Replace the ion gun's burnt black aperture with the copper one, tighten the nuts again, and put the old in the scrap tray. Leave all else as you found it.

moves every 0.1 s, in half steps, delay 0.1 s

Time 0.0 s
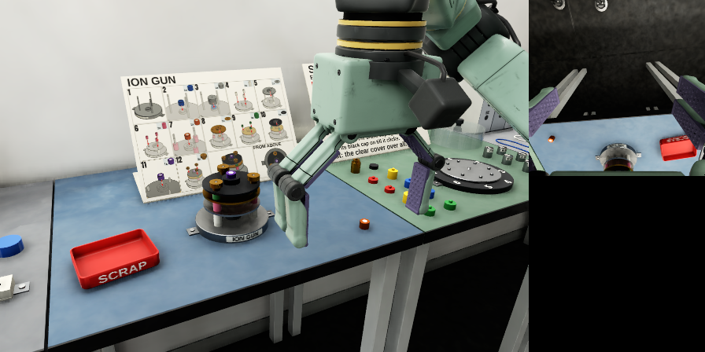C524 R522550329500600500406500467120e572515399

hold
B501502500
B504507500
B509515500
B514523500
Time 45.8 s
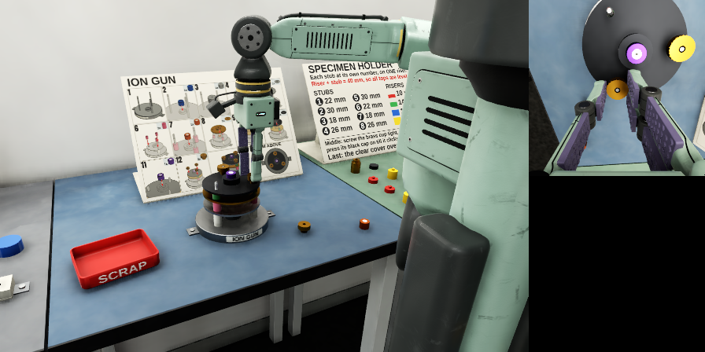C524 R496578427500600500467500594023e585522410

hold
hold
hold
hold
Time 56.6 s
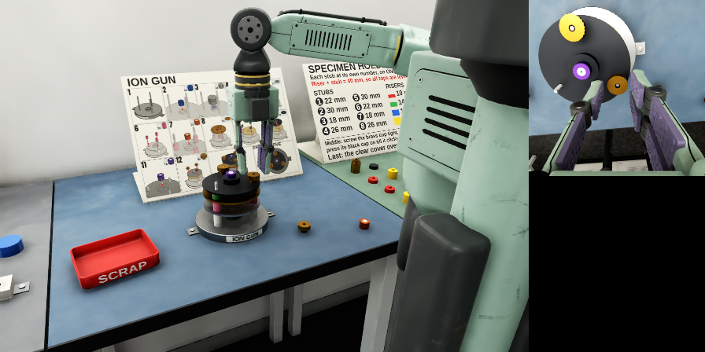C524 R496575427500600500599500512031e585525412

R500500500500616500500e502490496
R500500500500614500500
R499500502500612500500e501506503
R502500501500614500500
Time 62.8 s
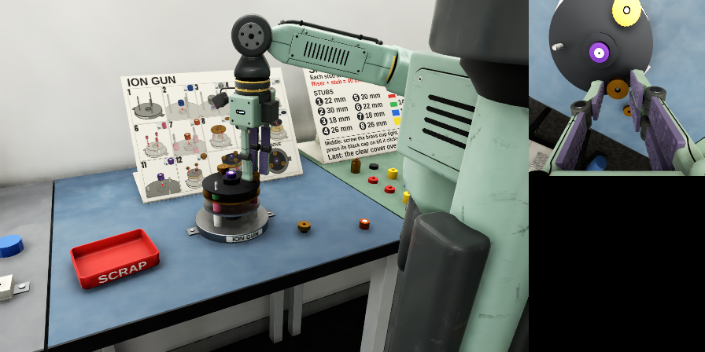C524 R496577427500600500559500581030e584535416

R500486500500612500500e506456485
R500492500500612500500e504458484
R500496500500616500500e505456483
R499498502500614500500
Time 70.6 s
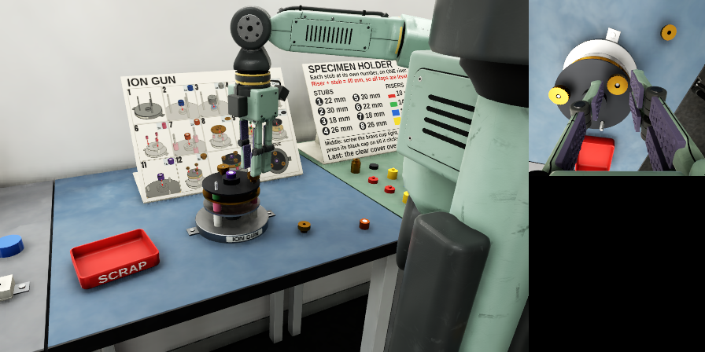C524 R497574427500600500551500414031e585523411

R500500500500614500500
R500500500500614500500e502504501
R502500501500616500500
R500500500500616500500e501506503
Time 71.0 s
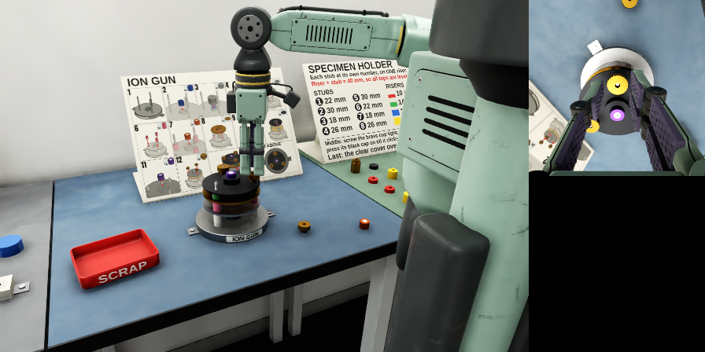C524 R497574427500600500471500404031e585522411

R500500500500614500500
R500500500500614500500e501506503
R503500499500614500500
R501500498500614500500e501506503
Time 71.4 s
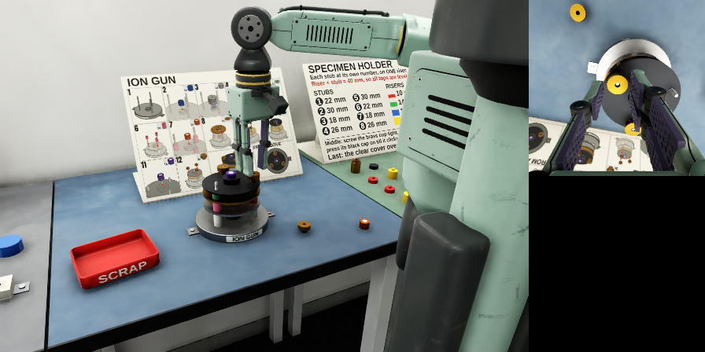C524 R497574427500600500409500458031e585522411

R501500498500612500500
R498502499500614500500e499504502
R500502500500616500500e500500500
R500506500500614500500e500512504
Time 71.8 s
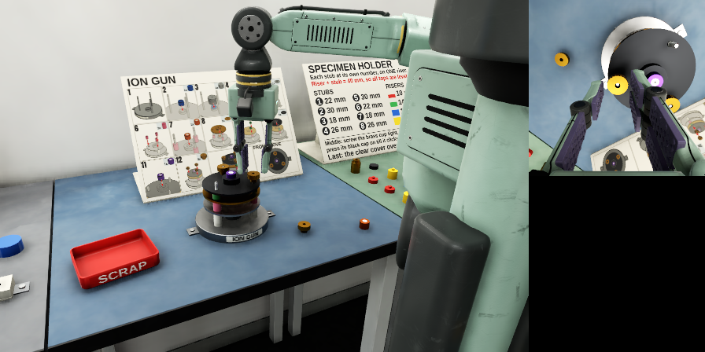C524 R497575427500600500408500539031e585523411

R500510500500612500500
R498514499500604500488
R500510500500568500500
hold
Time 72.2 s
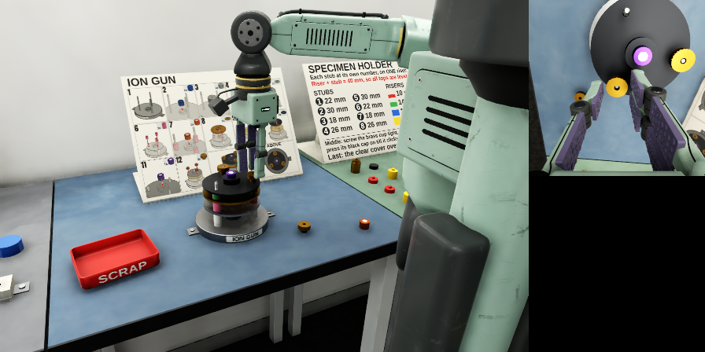C524 R497577427500600500462500592028e585521410

hold
R500500500500500500500
hold
R500500500500500500495
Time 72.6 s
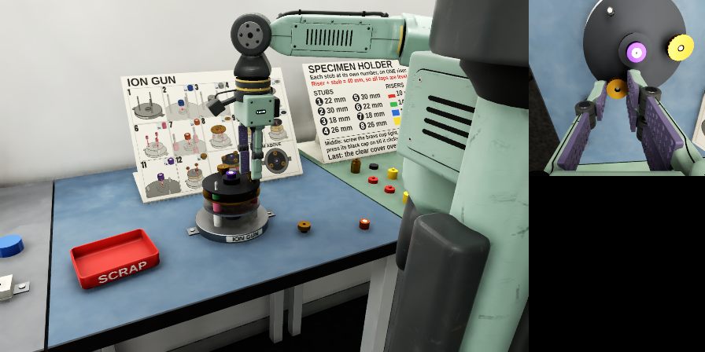C524 R497577427500600500467500594023e585521410

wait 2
R500500500500454500500
R502500501500410500500
R502500501500390500500e500538515
R500500500500390500500
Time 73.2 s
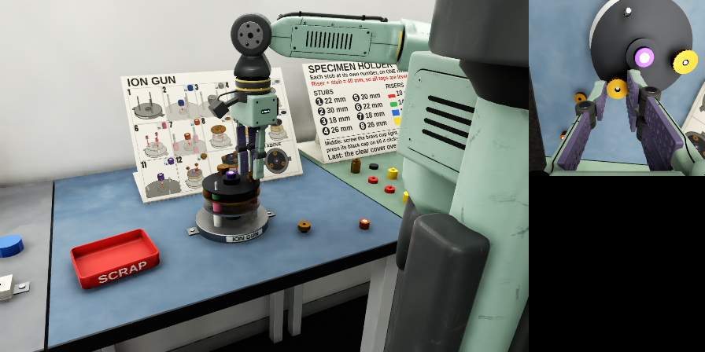C524 R497577427500600500431500572023e585527412

R499500502500390500500
R499500502500386500500e496538514
R499500502499388502500e501510503
R499500502500390500500e503498499
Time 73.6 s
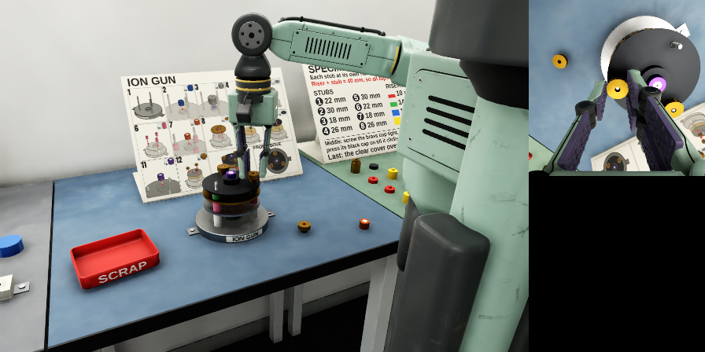C524 R497577427500600500400500499023e585533415

R499500502500390500500e498510504
R499500502500390500500e500500500
R499500502500388500500e500500500
R499500502500390500500e499506502
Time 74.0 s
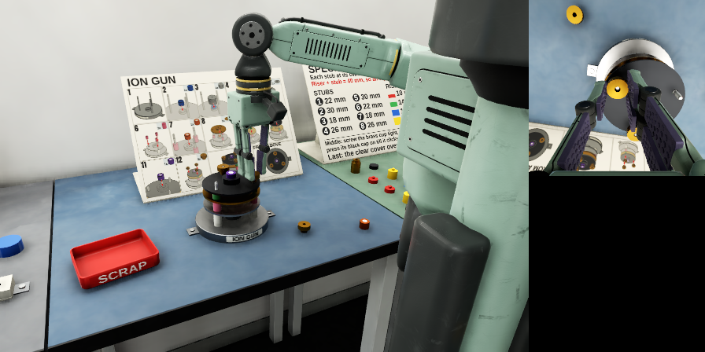C524 R497577427500600500424500434023e584533415

R499500502500390500500e500498500
R498500499500388500500e502502501
R498500499500386500500e503492497
R498498499500386500500e503498499
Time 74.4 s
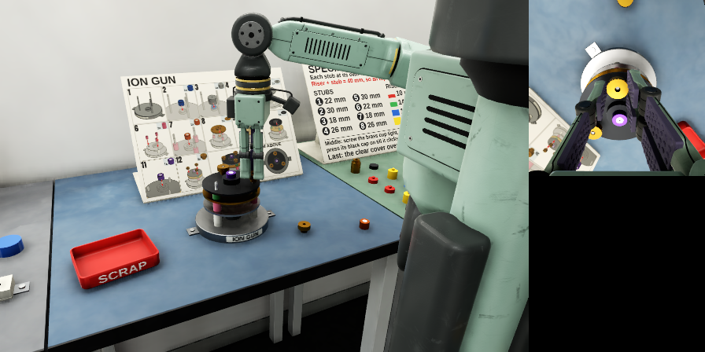C524 R497577427500600500505500400022e584533415

R500498500500388500500e499506502
R500498500500388500500e500498500
R500498500499388502500e500502500
R500498500500390500500e502490496
